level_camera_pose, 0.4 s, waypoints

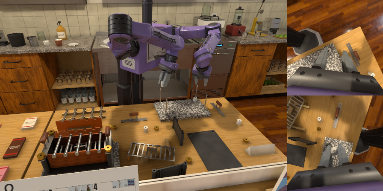R 104 435 903, -26 95 -18, -55 1 84, 21. L 342 478 999, 20 90 39, 89 0 -46, 42. Base. Camera 636, 0 49 87, 100 0 0
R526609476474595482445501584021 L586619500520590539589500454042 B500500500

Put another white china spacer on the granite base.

R528609483468593484457501590000 L589616496524590537583500445042
